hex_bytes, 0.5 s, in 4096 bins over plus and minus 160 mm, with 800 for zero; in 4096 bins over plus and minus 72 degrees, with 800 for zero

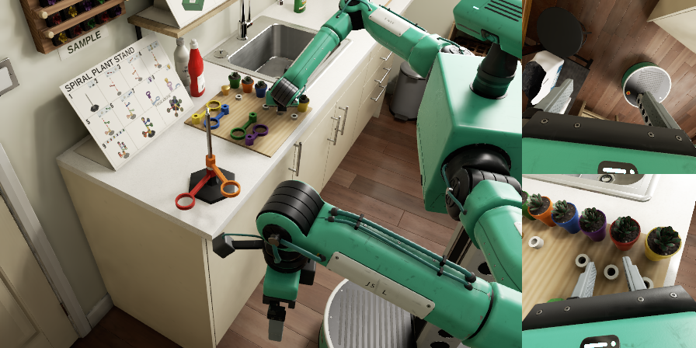R 94 929 1354, 0 71 71, 100 0 0, 43. L 49 644 384, 0 100 0, 18 0 98, 110. Base. Camera 979, 2 69 73, 100 -3 0

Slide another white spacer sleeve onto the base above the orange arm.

7447FB8C28008008009BD800800800800800800000800800800
